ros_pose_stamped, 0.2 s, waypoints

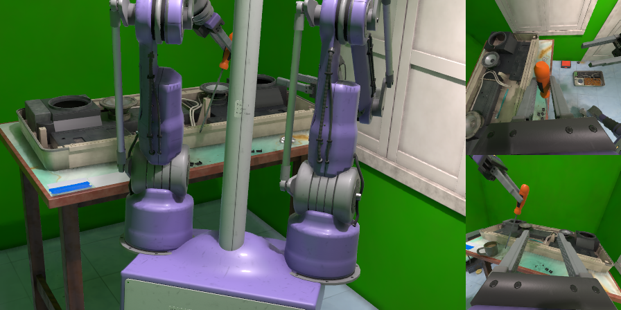R 421 -16 273, 50 87 0, 87 -50 0, 60. L 424 156 340, 59 -36 -72, -57 -82 -6, 25. Camera -1239 -257 740, 90 21 -38, 24 -97 3
right_pose: {position: {x: 0.4212, y: -0.0155, z: 0.2734}, orientation: {x: -0.613, y: -0.352, z: -0.612, w: 0.356}}
right_gripper: {position: 0.0598}
left_pose: {position: {x: 0.4243, y: 0.1561, z: 0.3403}, orientation: {x: 0.881, y: -0.290, z: 0.364, w: 0.086}}
left_gripper: {position: 0.0252}

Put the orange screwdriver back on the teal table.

right_pose: {position: {x: 0.4197, y: -0.0185, z: 0.2731}, orientation: {x: -0.612, y: -0.353, z: -0.611, w: 0.356}}
left_pose: {position: {x: 0.4022, y: 0.1869, z: 0.3345}, orientation: {x: 0.901, y: -0.315, z: 0.291, w: 0.060}}
left_gripper: {position: 0.0000}
